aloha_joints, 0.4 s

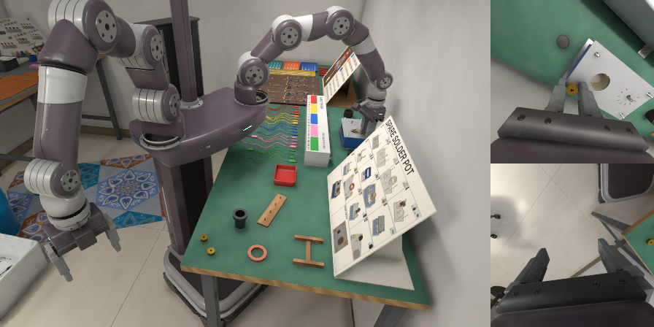R joints 60 13 38 96 0 33 -60, 239 -499 940, 0 0 -100, 0 100 0, 94. L joints 49 42 26 73 0 39 8, 368 537 878, 0 0 -100, -84 54 0, 27. Torso joints 722. Base. Camera 756 -555 1482, -57 58 -58, 71 70 0
[0.849, 0.731, 0.458, 1.270, 0.004, 0.682, 0.148, 0.28, 1.049, 0.229, 0.668, 1.668, -0.001, 0.577, -1.049, 1.00, 0.722, 0.000, 0.000, 0.000]

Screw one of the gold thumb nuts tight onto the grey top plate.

[0.848, 0.731, 0.459, 1.271, 0.000, 0.680, 1.016, 0.28, 1.050, 0.229, 0.668, 1.668, -0.001, 0.577, -1.049, 1.00, 0.722, 0.000, 0.000, 0.001]
